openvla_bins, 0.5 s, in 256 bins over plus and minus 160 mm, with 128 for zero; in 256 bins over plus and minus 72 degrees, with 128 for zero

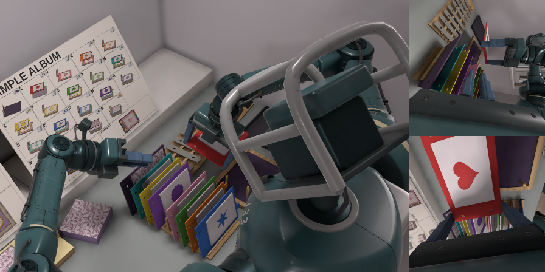R 6 37 1232, -26 64 72, 82 54 -18, 104. L -137 57 1159, 81 10 57, 57 -38 -73, 14. Base. Camera 1037, 0 -71 -70

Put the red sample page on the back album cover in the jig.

182 169 146 121 149 117 223 96 162 91 146 116 149 31 128 128 128
